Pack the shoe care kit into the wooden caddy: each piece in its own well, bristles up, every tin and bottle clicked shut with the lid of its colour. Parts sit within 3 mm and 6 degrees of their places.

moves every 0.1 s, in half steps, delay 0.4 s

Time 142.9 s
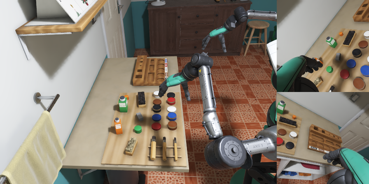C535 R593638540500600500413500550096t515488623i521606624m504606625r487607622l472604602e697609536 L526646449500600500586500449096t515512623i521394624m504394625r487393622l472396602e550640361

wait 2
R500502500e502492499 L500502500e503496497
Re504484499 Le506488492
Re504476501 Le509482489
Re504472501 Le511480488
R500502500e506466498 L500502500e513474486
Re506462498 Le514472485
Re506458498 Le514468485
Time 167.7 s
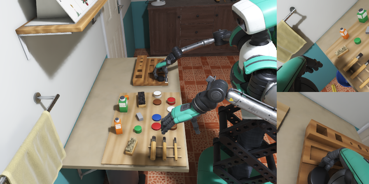C535 R520702576498600499411499546047t515515624i524577626m506577625r490543556l478541551e622648600 L523646397500600500596500472096t515512623i521394624m504394625r487393622l472396602e619623353

R499480488t500495500i500506500r500498506l500498505
R496468474500498500500t500498500r500499504
R491466448500496500500r500497504l500500503
R486470423499494498500r500498503l500501503
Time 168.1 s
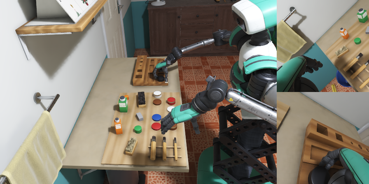C535 R520703576498600499411499546055t515511624i524582626m506581625r490543556l478541551e622648600 L523646397500600500596500472096t515512623i521394624m504394625r487393622l472396602e619623353

R483472407501494498500r500499503
R481474401502494499500r500500502l501500502e437518471
R481480399502494499500r500500502e433516465
R481488399501494498500r500500502l501500501e434518459
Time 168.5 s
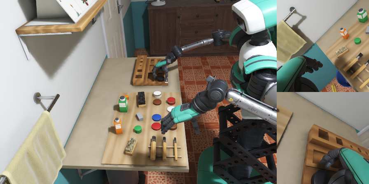C535 R518697568498600499410499544062t515508624i524586626m506585625r490540562l478539556e616649598 L523646397499600500596500473096t515512623i521394624m504394625r487393622l472396602e619623353

R480500397499494498500r500501501l500500501e433522451
R480508397500494500500r500501501
R484514403502494499500
R484514411500494500500
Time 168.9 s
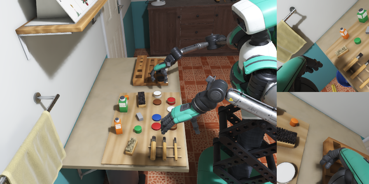C535 R514692547499600500409499540062t515508624i524586626m506585625r490539565l479539558e603653590 L523646397500600500596500472096t515512623i521394624m504394625r487393622l472396602e619623353

R487512429500494500500
R491508448
R495504474500498500500
R498502492
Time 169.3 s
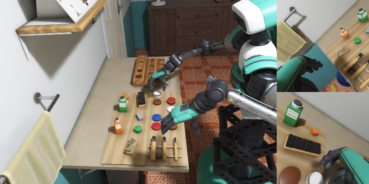C535 R510694526500600501407500536062t515508624i524586626m506585625r490540566l479539559e591658579 L523646397500600500596500472096t515512623i521394624m504394625r487393622l472396602e618623353

hold
hold
R501514502m500501500
R501530502
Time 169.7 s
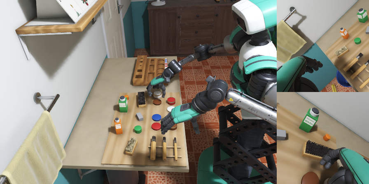C535 R509695517500600501406500534062t515508624i524586626m506585625r490540566l479539559e587660574 L523646397500600500596500472096t515512623i521394624m504394625r487393622l472396602e618623353

R501538502e506506500
R501538502
R501536502500502500500
R502534499
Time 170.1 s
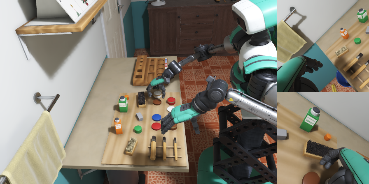C535 R509699517500600501406500534063t515508624i524586626m506585625r490540566l479539559e588661574 L523646397500600500596500472096t515512623i521394624m504394625r487393622l472396602e619623353

R500520500
hold
Rm501501500
hold
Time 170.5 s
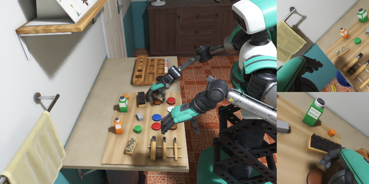C535 R509706517500600501406500535063t515508624i524586626m506586625r490540566l479539559e589663573 L523646397500600500596500472096t515512623i521394624m504394625r487393622l472396602e619623353

Rt500503500i500499499m501498500
Rt500505500i500496499m500495500
Ri500495500
Rt500505500i500494500m500495500
Rt500505500i500495500m500495500
Rt500505500i500495500
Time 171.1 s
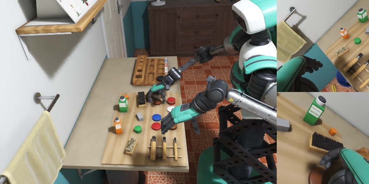C535 R509707517500600501406499535061t515509624i524584625m507585625r490540566l479539559e589663573 L523646397500600500596500472096t515512623i521394624m504394625r487393622l472396602e619623353

Rt500505500i500495500m500495500
Rt500505500i500496500m500496500
Rt500505500i500495500m500496500
Rt500501500i500501500m500496500
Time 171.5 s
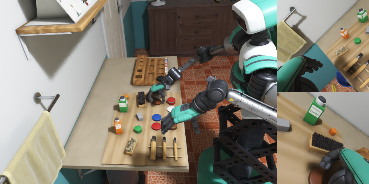C535 R509707517500600501406500535052t515512624i524577625m507579625r490540566l479539559e589663573 L523646397500600500596500472096t515512623i521394624m504394625r487393622l472396602e619623353

Rm500496500
Rt500503500i500499500m499500500
Rt501509499i499495499m500498499r500500499l500500499
Rt501516498i499493499m500495499r500500497l501500497
R502500499t501517498i499492499m500494499
R502486493t501517498m500493498r500500497
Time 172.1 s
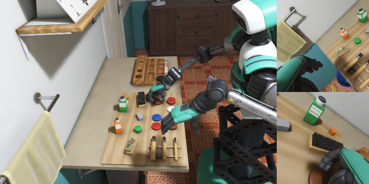C535 R509707517500600501406500535048t515512624i524576625m506574625r490540566l479539559e589663573 L523646397500600500596500472096t515512623i521394624m504394625r487393622l472396602e619623353

R505470482500498500500i499491499m500492498r500500497l501500498
R514462454501494502500l500500498
R521466429500490500500r500500497l500500498
R524468414500488500500r500500497l500500498e468498463
R527470409500486500500e467496458
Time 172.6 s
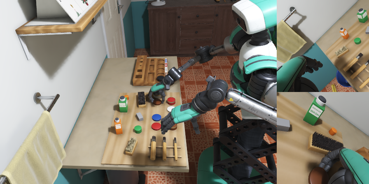C535 R509705516500600501406500535045t515515624i524575625m506574625r490540563l479539556e588662573 L523646397500600500596500472096t515512623i521394624m504394625r487393622l472396602e619623353

R529478406500486500500r500501497l500501498e469500451
R528484404500486500500e471502444
R528494404500486500500e474506441
R528502404499488498500r499501499l500501499e478506440
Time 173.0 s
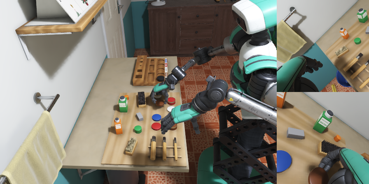C535 R513698501499600501404499528045t515514624i524575625m507574625r491540559l479539554e582662566 L523646397500600500596500473096t515512623i521394624m504394625r487393622l472396602e619623353

R527510409499488498500
R526512417498488501500
R522512435498490501500r500502499l500501499
R516508454500494500500
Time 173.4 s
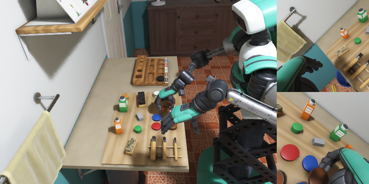C535 R519696481499600501402499518045t515514624i524575625m507574625r491541557l479540552e577663553 L523646397500600500596500472096t515512623i521394624m504394625r487393622l472396602e618623353

R507504475500496500500
hold
hold
hold
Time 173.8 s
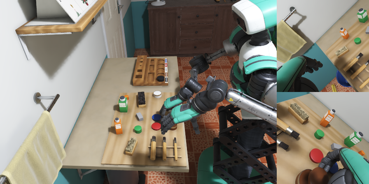C535 R524698465500600501401499510045t515514624i524575625m507574625r490542556l478542551e575665543 L523646397500600500596500472096t515512623i521394624m504394625r487393622l472396602e618623353

hold
R500506500498500501500
R498514501
R499516502
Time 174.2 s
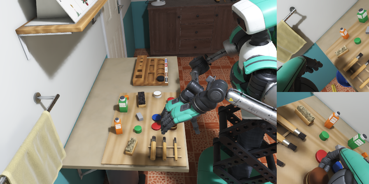C535 R525698463500600501400499509045t515514624i524575625m507574625r490543556l478542551e575665542 L523646397500600500596500472096t515512623i521394624m504394625r487393622l472396602e619623353

R501512502
R500510500
R500508500
R500506500
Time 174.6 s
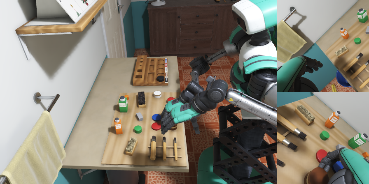C535 R525700463499600500400499509045t515514624i524575625m507574625r490543556l478542551e576666543 L523646397500600500596500472096t515512623i521394624m504394625r487393622l472396602e619623353

R500502500
hold
hold
Rt500508499i500496499m500496499
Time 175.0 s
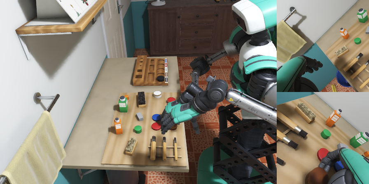C535 R525702463499600500400499509045t515514624i524575625m507574625r490543556l478542551e576666543 L523646397500600500596500472096t515512623i521394624m504394625r487393622l472396602e619623353

R500502500t500501500i500499500m500499500
Rt500499500i500501500m500501500
Rt500499500i500502500m500502500
Rt500498500i500503500m500503500
Rt500498500i500503500m500503500
R500498500t500494500i500507500m500508500r500499504l500498503
R502492499t500497500l500499503
R506482500t500499500r500498507l501498506
R510474499499500496500r500500504l500500504
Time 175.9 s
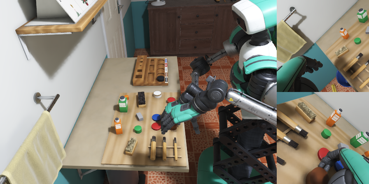C535 R525703463499600500400499509050t515512624i524577625m507577625r490543556l478542551e576666543 L523646397500600500596500472096t515512623i521394624m504394625r487393622l472396602e619623353

R524478497500500487500r500501503l500500503e493492496
R536486496500500479500r500500502l500500502
R536494496500500479500
R528502496499500484500
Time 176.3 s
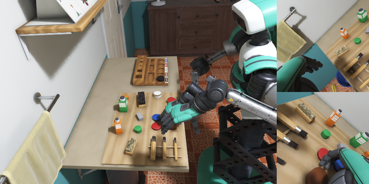C535 R526700463500600500400500509060t515509624i524584625m507584625r490541562l478540556e576666543 L523646397500600500596500472096t515512623i521394624m504394625r487393622l472396602e619623353

R514512498r500499501l501500501
R504522501r500499501
R502530501501500498500i500501500r500499501
R502538501r500500501l500499501
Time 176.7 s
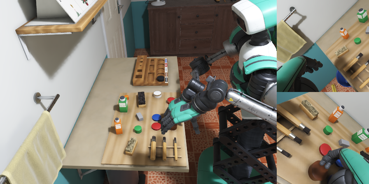C535 R532698462512599499401512509060t515509624i524584625m507584625r490541564l478540558e576666541 L523646397500600500596500472096t515512623i521394624m504394625r487393622l472396602e618624353

R502536501m500502501
R505532503i500503501m500503502
R505512503i501504501m500504502
R501494502502500493500i501504502
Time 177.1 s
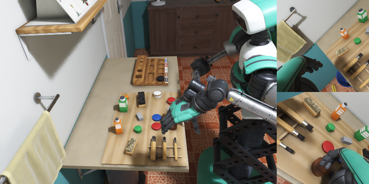C535 R533699462512599499401512509058t515509624i523582625m506583624r490540565l479540559e576667541 L524646397499600500596501472096t515512623i521394624m504394625r487393622l472396602e618623353

R480492504503500503500i501503501m500503502
R460496506503500516500
R460504506501500518500i500499500m500499500e494486508
R470512505501500516500m500498499
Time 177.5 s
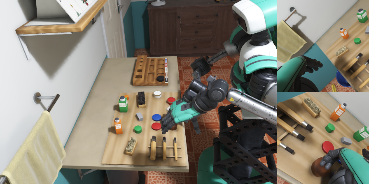C535 R534699462512599499401512509060t515509624i524584625m506584625r490540566l479539560e576667541 L523646397500600500596500472096t515512623i521394624m504394625r487393622l472396602e618624353

R482520503
R494526502
R498518501
hold
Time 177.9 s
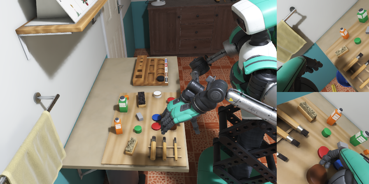C535 R526699463502600501400502509062t515509624i524586626m506586626r490540566l479539560e575665542 L523646397499600500596501473096t515512623i521394624m504394625r487393622l472396602e619623353

hold
hold
R502500499t500505500i499497499m500495500
hold
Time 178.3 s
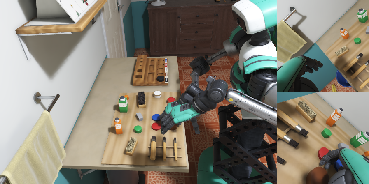C535 R524703463500600501400500509061t515509624i524585626m506584625r490540566l479539560e576666542 L523646397500600500596500472096t515512623i521394624m504394625r487393622l472396602e619623353

Ri500496500m500495500
Rt500504500i500495500m500495500
Rt500504500i500495500m500495500
Rt500504500i500495500m500495500
Rt500499500i500495500m501500500
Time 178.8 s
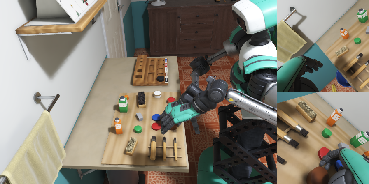C535 R525703463500600501400500509053t515513624i523582625m506580625r490540566l479539560e576666542 L523646397500600500596500472096t515512623i521394624m504394625r487393622l472396602e619623353

Rt500502500i500499500m500498499
Rt501509499i500498500m500496499r500500499l500500499
Rt501516498i499496499m500493498r500500497l501500497
R500488500t501517497i499494499m500493498
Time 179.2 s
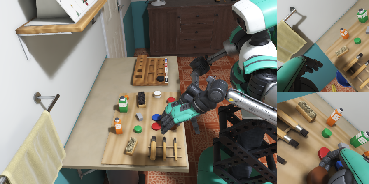C535 R525703463500600501400500509047t515515625i524577625m506576626r490540566l479539560e576666542 L523646397500600500596500472096t515512623i521394624m504394625r487393622l472396602e619623353

R500468500i499492499m500491498r500500497
R499452517r500500497l501501497
R499452546501502502500
R497464576r500500497
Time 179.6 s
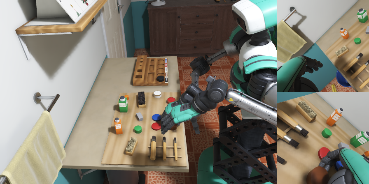C535 R525703463500600501400500509045t515516624i524577625m506576625r490540564l479539558e576666542 L523646397500600500596500472096t515512623i521394624m504394625r487393622l472396602e619623353

R499482594501502502500t501516498r500500497l500500498e520492582
R498494605501504502500e531492591
R498498607501504502500r499501498l500500498e539492589
R498498605e546490584
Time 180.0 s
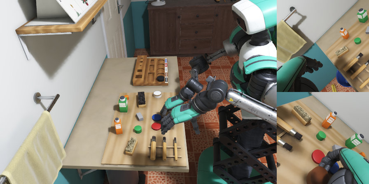C535 R524694469499600501400499510045t515516624i524576625m506575625r490540561l479540555e576664549 L523646397500600500596500472096t515512623i521394624m504394625r487393622l472396602e619623353

R498498605501502502500e551486581
R498496605501504502500r500501499l500501499e554482578
R498498607501504502500e559480574
R498498607501504502500e562478569
